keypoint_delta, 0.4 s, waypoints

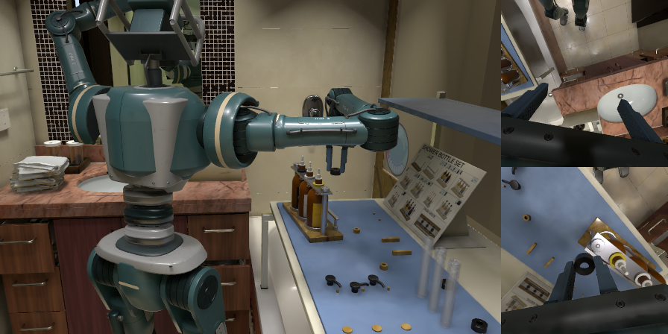R 259 357 1218, 0 100 0, -89 0 46, 30. L -308 48 1436, 0 100 0, -90 0 43, 110. Base. Camera 1462, 0 28 96, 100 0 0

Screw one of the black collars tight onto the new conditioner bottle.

R463486560498500517506500483 L500500500 B501500500
